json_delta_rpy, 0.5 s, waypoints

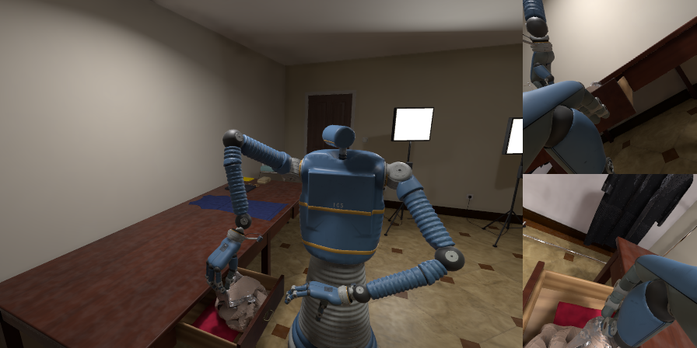R 617 -462 858, -1 0 -100, 90 -44 -1, 0, tips 29 66 195, 37 91 199, 7 91 199, -22 87 193. L 383 -132 659, 3 -55 -84, -5 84 -55, 154, tips 26 18 196, 37 -167 199, 7 -168 199, -22 -169 194. Camera 1557 82 1638, -91 -35 -22, -35 94 -1

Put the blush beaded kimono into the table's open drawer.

{"right": {"position": {"x": -50.2, "y": 3.4, "z": -98.7}, "rotation": {"roll": 0.5, "pitch": -0.8, "yaw": 0.0}, "thumb": {"thumb_x": 0.8, "thumb_y": 15.7, "thumb_z": -6.2}, "index": {"index_x": -0.6, "index_y": -14.3, "index_z": -5.2}, "middle": {"middle_x": 0.5, "middle_y": -6.7, "middle_z": -2.9}}, "left": {"position": {"x": 0.1, "y": -0.1, "z": -0.3}, "rotation": {"roll": -0.1, "pitch": 0.1, "yaw": 0.0}, "thumb": {"thumb_x": 0.0, "thumb_y": -0.4, "thumb_z": 0.1}, "index": {"index_x": -0.1, "index_y": 0.1, "index_z": 0.0}, "middle": {"middle_x": 0.0, "middle_y": 0.3, "middle_z": 0.2}, "ring": {"ring_x": 0.0, "ring_y": 0.2, "ring_z": 0.0}}}
